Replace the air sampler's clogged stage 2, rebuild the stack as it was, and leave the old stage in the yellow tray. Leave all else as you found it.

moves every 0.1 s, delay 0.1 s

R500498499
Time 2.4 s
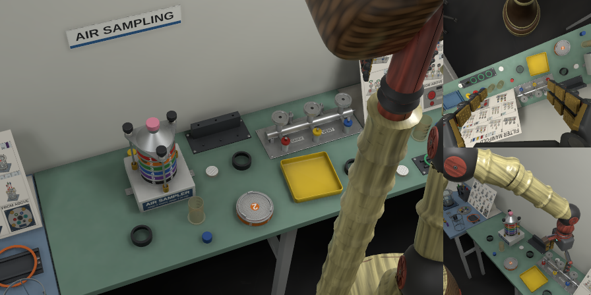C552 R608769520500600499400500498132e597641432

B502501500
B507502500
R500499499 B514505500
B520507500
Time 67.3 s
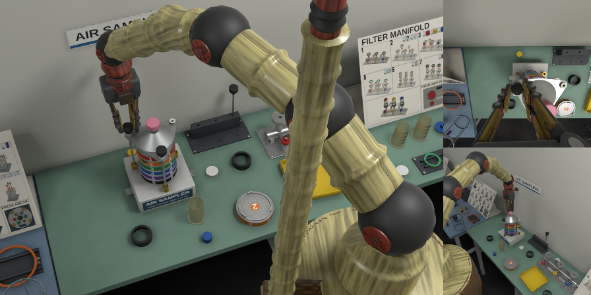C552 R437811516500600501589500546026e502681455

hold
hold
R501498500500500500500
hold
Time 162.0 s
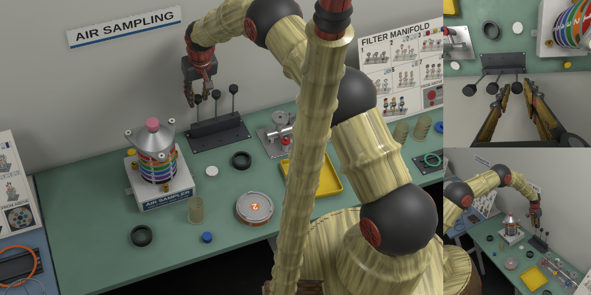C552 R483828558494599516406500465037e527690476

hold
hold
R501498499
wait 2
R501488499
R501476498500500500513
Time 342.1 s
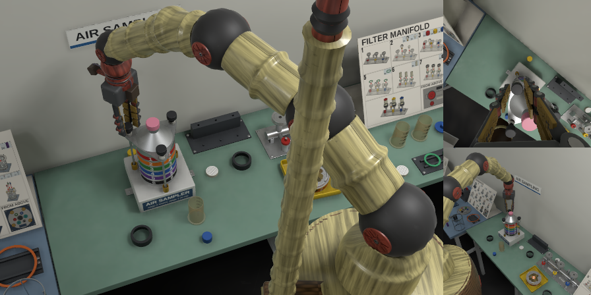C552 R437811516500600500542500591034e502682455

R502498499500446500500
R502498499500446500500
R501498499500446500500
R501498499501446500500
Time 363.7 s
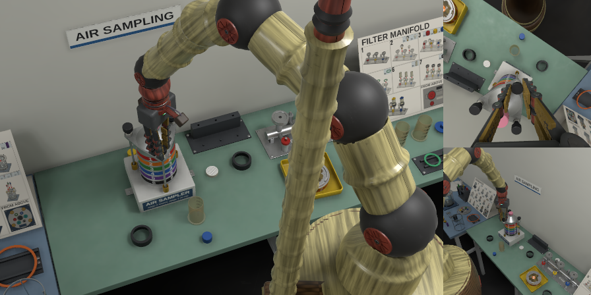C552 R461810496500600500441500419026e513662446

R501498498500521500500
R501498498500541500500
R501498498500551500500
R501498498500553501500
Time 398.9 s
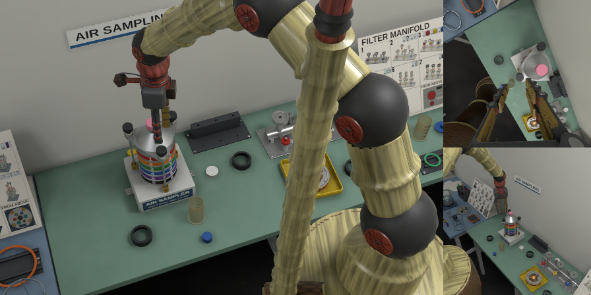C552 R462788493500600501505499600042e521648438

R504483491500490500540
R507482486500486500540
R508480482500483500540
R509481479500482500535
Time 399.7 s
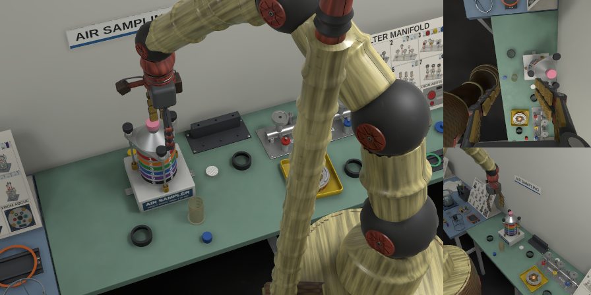C552 R467775480500600500466499594090e528637427

R507488482500488500500
R506492488499491500500
R504494492499494500500
hold
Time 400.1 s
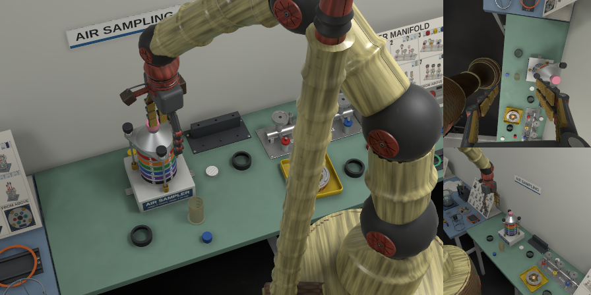C552 R469770473500600501449499586091e532632422

hold
hold
hold
hold
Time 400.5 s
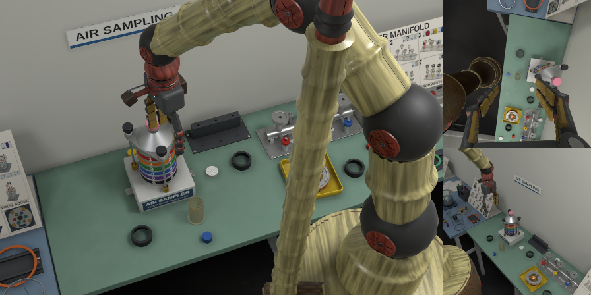C552 R469770473500600500447500585091e532632421

hold
hold
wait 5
R500502502500496500460
R499507505500492500460
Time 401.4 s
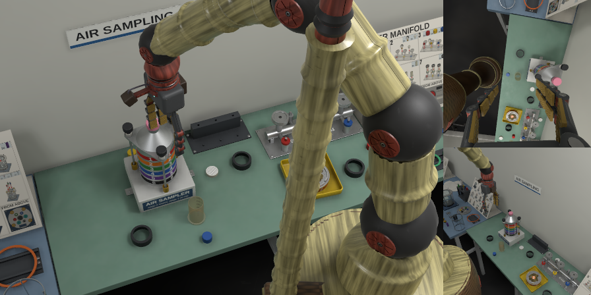C552 R470770473500600500447500585091e532632421

R497513510500487500460
R496517514501484500500
R495519517501482500460
R495520516500481500463
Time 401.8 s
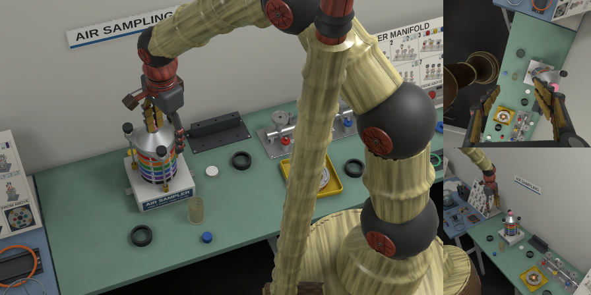C552 R468775477500600500434500575079e529636426

R495520516500480501500
R495520516501480501500
R495520516501481500500
R495520517501481500500
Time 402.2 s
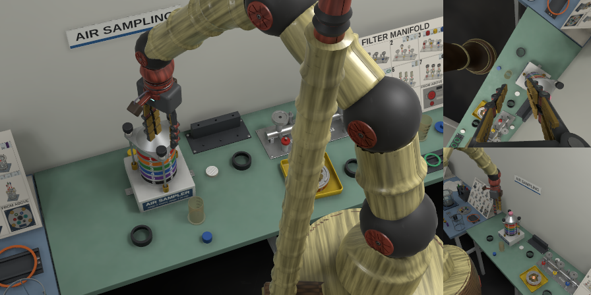C552 R465785484500600500415500553044e524643433

R495520517501481500500
R495520516501481501500
R495521514500483501500
R497523512500485501500
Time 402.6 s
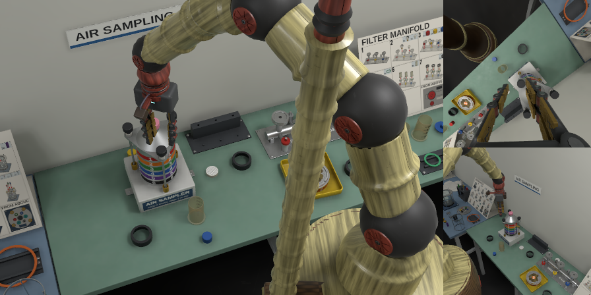C552 R462795493500600500403500525042e518654441

R499528507501491500500
R500531503501496500500
R500526499
R501517499
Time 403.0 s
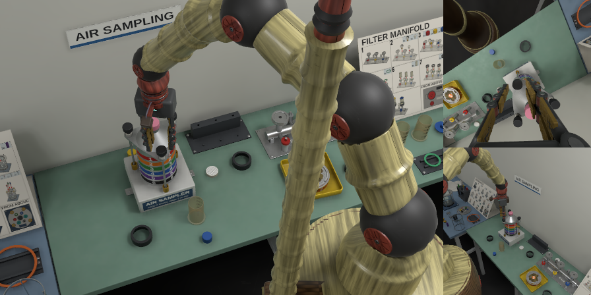C552 R461806496501600500401501513042e515661445

hold
R501500499
hold
hold
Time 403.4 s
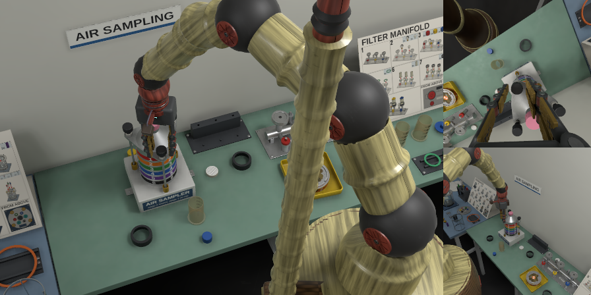C552 R461811496500600500401500513042e513664446

R501498499500500500476
hold
hold
hold
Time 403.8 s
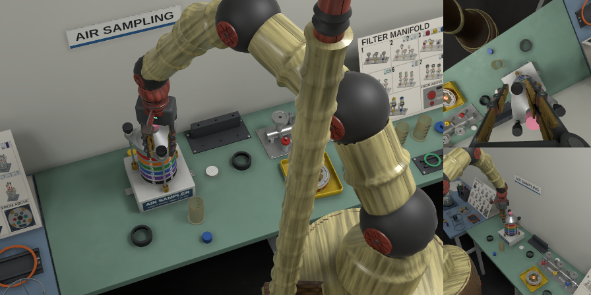C552 R461811496500600500401500513041e513664446

hold
hold
hold
hold
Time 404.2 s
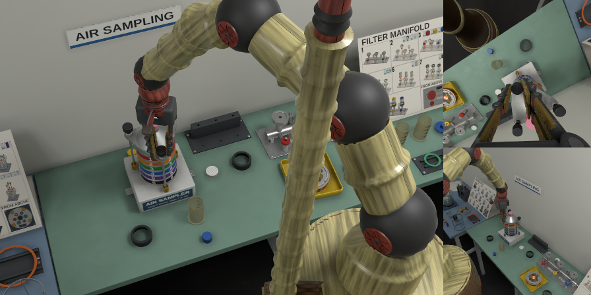C552 R461811496501600500401501513027e513664446

hold
hold
R501498499500504501500
R501498499500522501500
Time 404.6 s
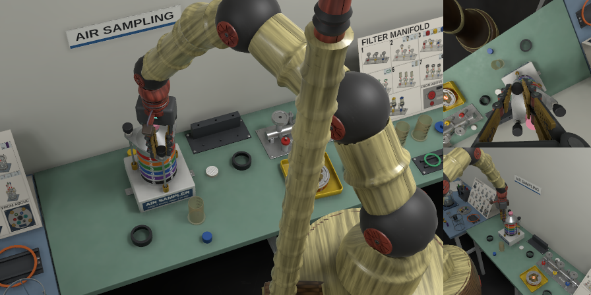C552 R461811496501600500401501513026e513664446

R501498499500542500500
R501498499500553500500
R500498498500556500500
R501498499500556501500
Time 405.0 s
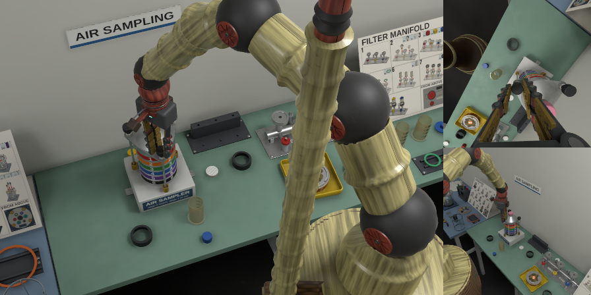C552 R461811496500600500424500565027e513664446

R501498499500556501500
R501499499500556500500
R500499499500553500500
R501499499500534500500
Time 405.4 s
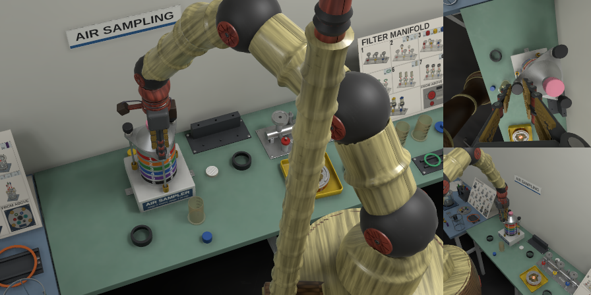C552 R461811496500600500492500600027e513664446

R501498499500514501500
R501498499
hold
R501498499500501500516
hold
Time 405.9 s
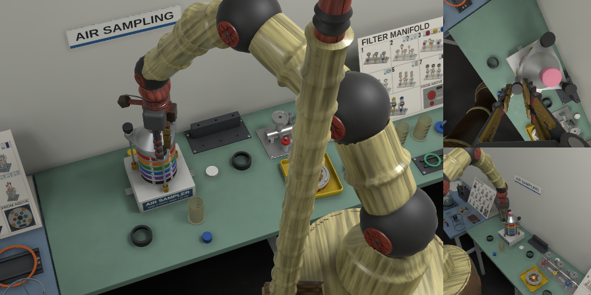C552 R461811496500600500512500599026e513664446

hold
hold
hold
hold
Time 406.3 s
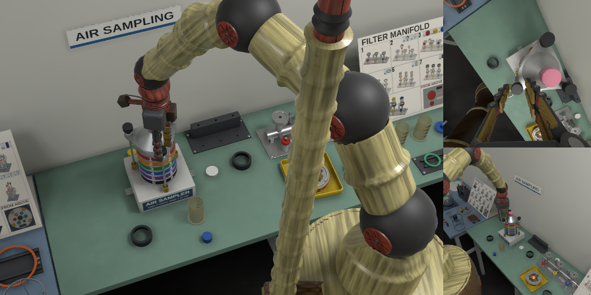C552 R461811496500600500513500599042e513664446

hold
hold
R501489499
R501479499
R501464499
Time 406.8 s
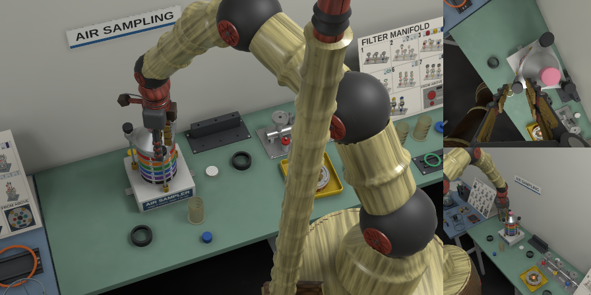C552 R461809496500600500513500599042e514663446

R503457497
R506455496
R510462494
R511472494
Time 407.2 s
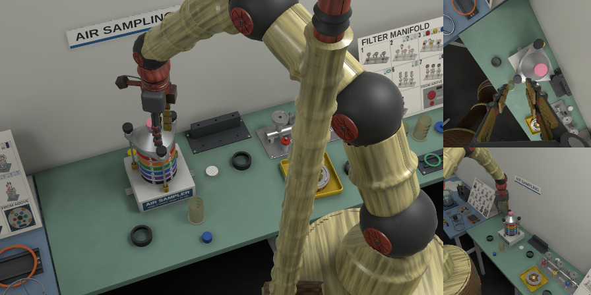C552 R462793495500600500513500599042e519653441

R510480495500498499540
R512484494500493499540
R515483493500489500540
R523481489500486500540
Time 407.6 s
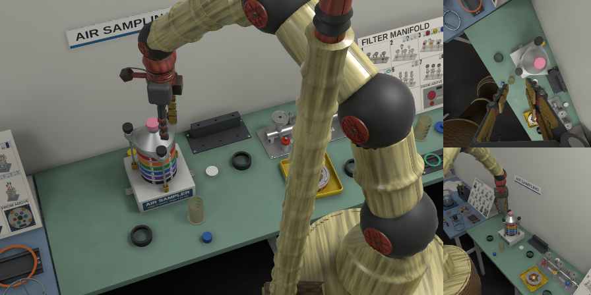C552 R467785493500600500506500600043e523646437

R529481486500483500540
R534483483500482500539
R537485483500482499500
R536487483500482499500
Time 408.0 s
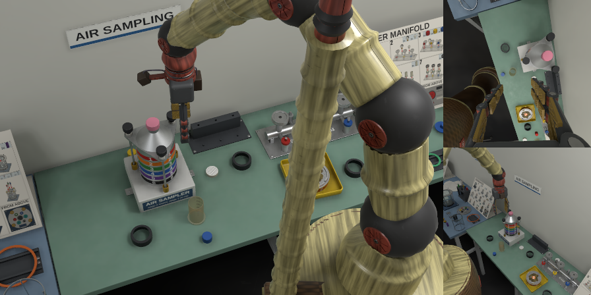C552 R479778488499600501482499598073e532638432

R534488484500483499500
R530490485499486499500
R525490488499488499500
R518493491500491500500
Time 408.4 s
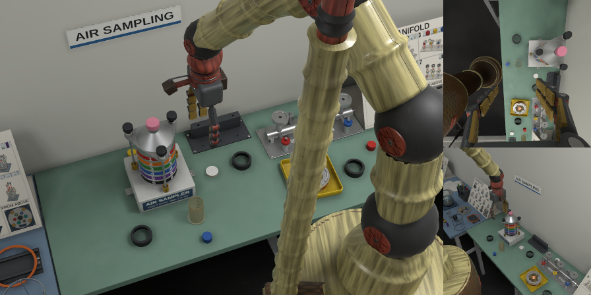C552 R492774482500600500460500592091e541631425

R512495494500494500500
R507497496
hold
hold
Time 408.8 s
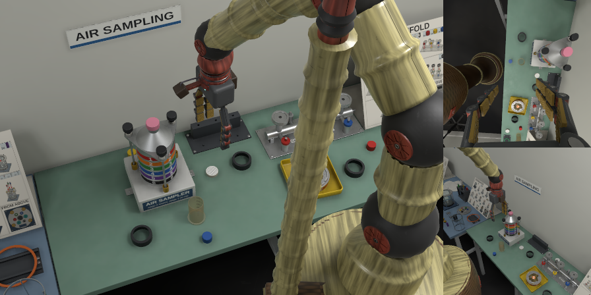C552 R496772480500600500454500589091e545629422

hold
hold
hold
hold
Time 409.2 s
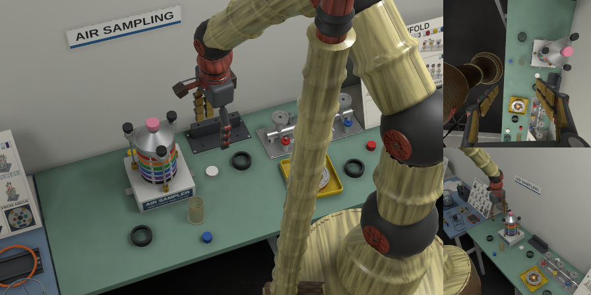C552 R496773480500600500454500589091e545629422

hold
hold
hold
hold
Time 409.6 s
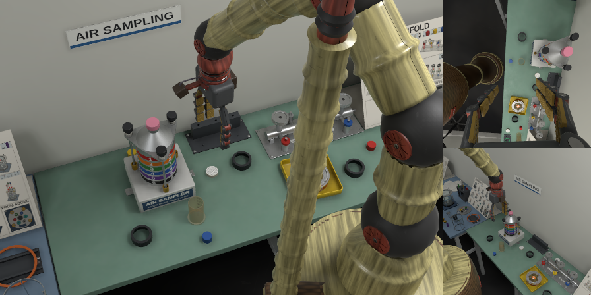C552 R496773480500600500454500589091e545629422

hold
hold
hold
hold
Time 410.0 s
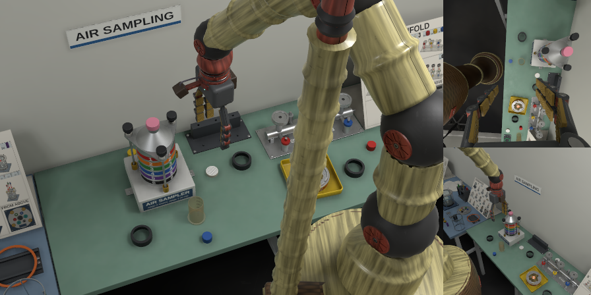C552 R496773480500600500454500589091e545629422

done
